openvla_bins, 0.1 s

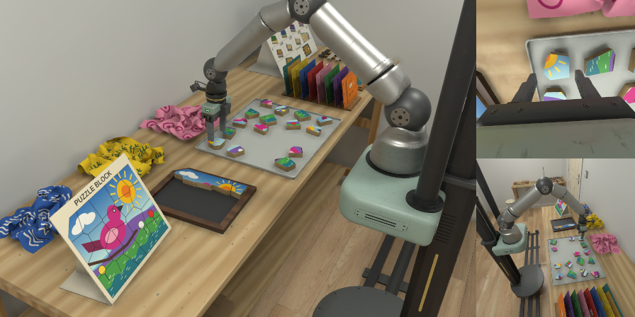R -71 -87 1626, -1 85 53, 49 -46 74, 66. Base. Camera 1651, 1 -85 -53

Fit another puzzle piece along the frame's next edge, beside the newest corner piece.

128 128 128 128 128 128 154 128 128 128
